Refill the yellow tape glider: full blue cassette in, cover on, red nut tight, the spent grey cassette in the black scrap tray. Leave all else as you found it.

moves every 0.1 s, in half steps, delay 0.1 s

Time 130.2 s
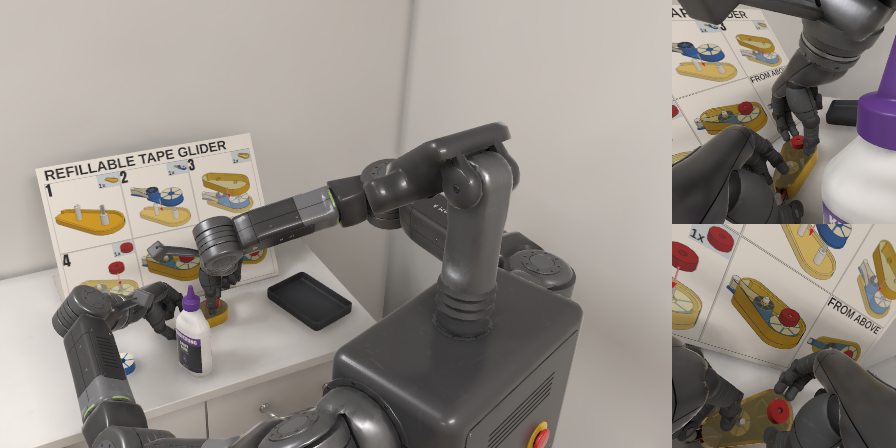C531 R453712531499600500507500600036t515521624i524572625m506572625r490541565l479539558e526649522 L442714515555581519493528404019t515477624i515430625m506456574r490460566l479461560e446692415

Ri500495500m500495500
R503498500500504500500t500504500i500495500m500495500 Li499503499
R503498500t500504500i500495500m500495500
Rt500504500i500495500m500495500
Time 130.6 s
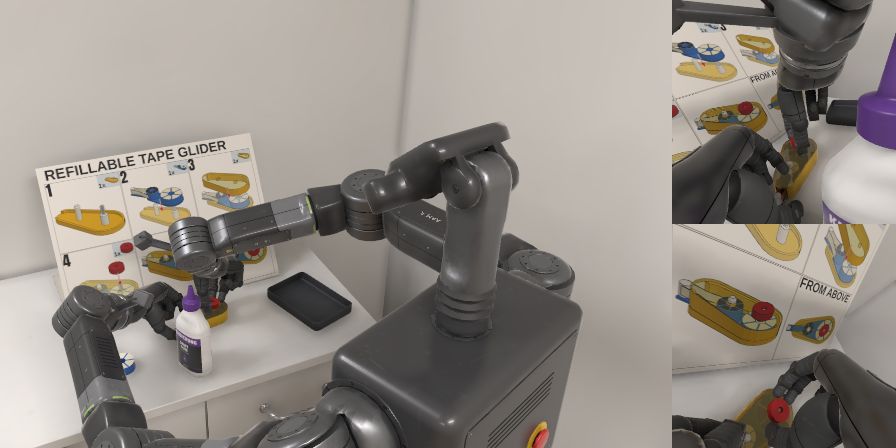C531 R453712531499600500526500597025t515526624i524565626m506566625r490541566l479539560e524650520 L442714515555581519492528404019t515477624i515430625m506456574r490460566l479461560e446692414

Rt500501500i500494500m500495500 L502510497i499503500
Rt500499500i499499500m500495500
Rt500505499i499497499m500498499 L502512497
R501498498500486500500t501513497i499494498m500496498r500500498l500500498
R500498500500444500500t502520494i499491497m500494496r500500497l501500497
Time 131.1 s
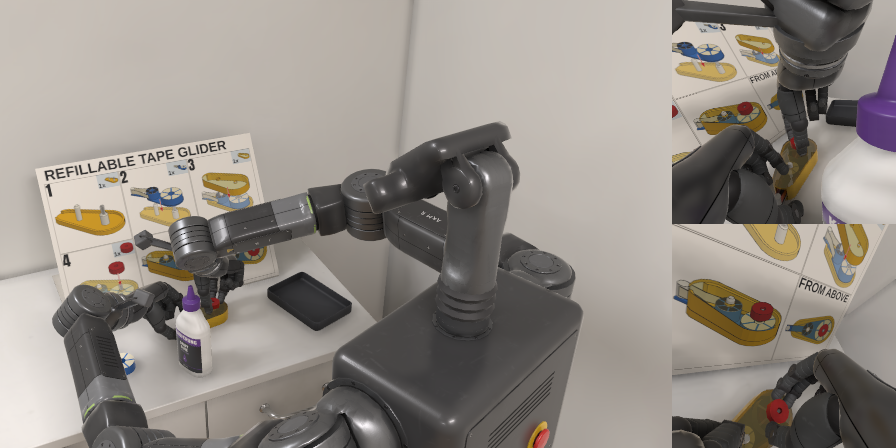C531 R454712531500600500526500597021t515526625i524563626m506562626r490541566l479539560e524650520 L442714515555582519492528404019t515477624i515430625m506456574r490460566l479461560e446692415

R500498500500406500500m499493497
R503498500500388500500i498489497m499492497r500500497l501501497
R503498500500384500500t500517495r500500497
R503498500499384502500l500500498
